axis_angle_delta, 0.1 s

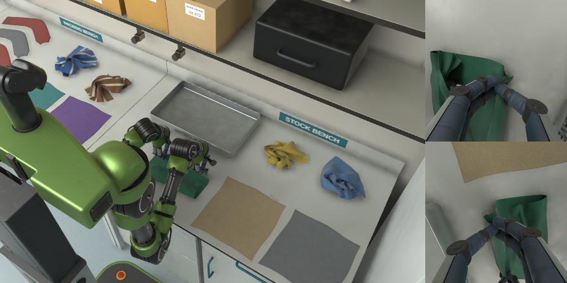R 515 -150 82, 11 0 -99, -99 8 -11, 0, tips 0 -6 146, 12 4 147, -12 4 148. L 521 52 28, 1 0 -100, 100 0 1, 0, tips 0 7 145, 12 -3 146, -12 -5 147. Base. Camera -282 -729 1437, 53 35 -77, 54 -84 -1

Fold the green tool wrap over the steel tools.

right position: -1.2 -0.1 1.0; rotation: -0.08 -0.96 0.26 1.4; thumb: 0.0 1.1 -0.5; index: 0.0 -0.9 -0.4; middle: 0.0 -0.9 -0.4
left position: -0.9 0.2 1.8; rotation: 0.09 -1.00 0.00 2.6; thumb: 0.0 -1.7 -0.8; index: 0.0 1.2 -0.6; middle: 0.0 1.5 -0.7
base: 0.0 0.0 0.0
